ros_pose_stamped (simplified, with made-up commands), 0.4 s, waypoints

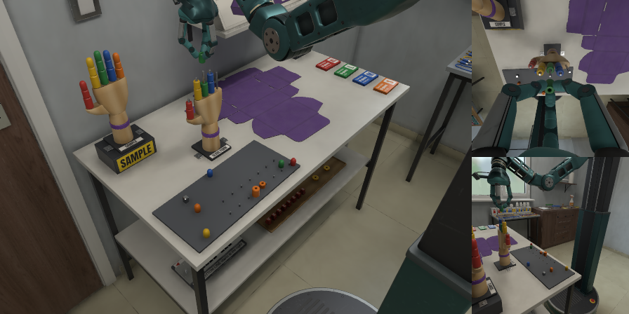R 617 -3 344, 0 0 -100, -44 -90 0, 12, tips 0 -15 152, 12 7 151, -12 7 151. Base. Camera -147 542 790, 57 -49 -66, -66 -75 -1
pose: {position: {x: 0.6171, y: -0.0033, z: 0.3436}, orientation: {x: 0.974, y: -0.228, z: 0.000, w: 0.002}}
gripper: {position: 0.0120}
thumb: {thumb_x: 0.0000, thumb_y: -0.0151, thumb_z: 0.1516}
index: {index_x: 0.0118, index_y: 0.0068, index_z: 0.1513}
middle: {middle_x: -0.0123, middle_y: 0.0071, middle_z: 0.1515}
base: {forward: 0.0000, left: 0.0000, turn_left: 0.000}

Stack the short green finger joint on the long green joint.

pose: {position: {x: 0.6183, y: -0.0032, z: 0.3268}, orientation: {x: 0.974, y: -0.228, z: 0.001, w: 0.002}}
gripper: {position: 0.0000}
thumb: {thumb_x: 0.0000, thumb_y: -0.0031, thumb_z: 0.1460}
index: {index_x: -0.0028, index_y: -0.0014, index_z: 0.1430}
middle: {middle_x: 0.0026, middle_y: -0.0012, middle_z: 0.1431}
